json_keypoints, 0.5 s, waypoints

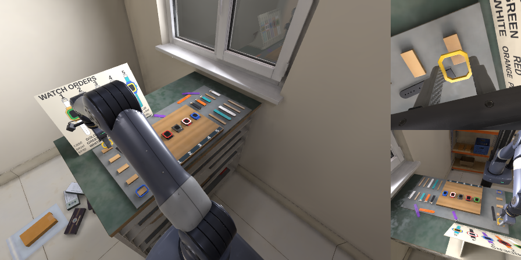R 647 48 918, 0 0 -100, 100 -1 0, 39. Base. Head -43 46. Camera 0 99 1530, 50 -48 -72, -69 -73 0
{"arm": {"points": [646.9, 48.3, 1038.1, 617.2, 48.2, 918.1, 676.5, 47.7, 918.1]}, "base": [0.0, 0.0, 0.000], "head": [-0.759, 0.808]}

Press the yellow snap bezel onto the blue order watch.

{"arm": {"points": [600.4, -119.2, 1047.7, 578.0, -105.6, 927.8, 621.0, -133.5, 927.6]}}
